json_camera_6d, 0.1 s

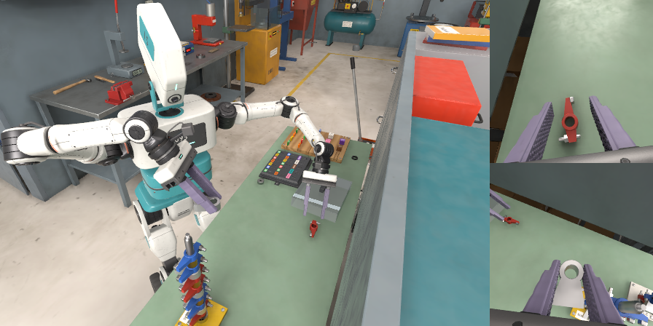R -82 103 749, 58 71 39, -17 58 -80, 35. L 273 203 1141, -15 99 0, -97 -15 21, 57. Base. Camera 917, 0 -82 -58
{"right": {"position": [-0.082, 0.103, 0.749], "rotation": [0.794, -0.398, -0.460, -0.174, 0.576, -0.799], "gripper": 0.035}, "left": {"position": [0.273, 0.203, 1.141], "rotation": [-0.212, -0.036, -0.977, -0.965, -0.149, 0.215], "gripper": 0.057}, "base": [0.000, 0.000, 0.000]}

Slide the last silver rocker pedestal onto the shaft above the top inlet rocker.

{"right": {"position": [-0.104, 0.105, 0.698], "rotation": [0.761, -0.330, -0.559, -0.329, 0.546, -0.770], "gripper": 0.000}, "left": {"position": [0.286, 0.203, 1.164], "rotation": [-0.191, -0.026, -0.981, -0.972, -0.137, 0.193], "gripper": 0.057}, "base": [0.000, 0.000, 0.000]}
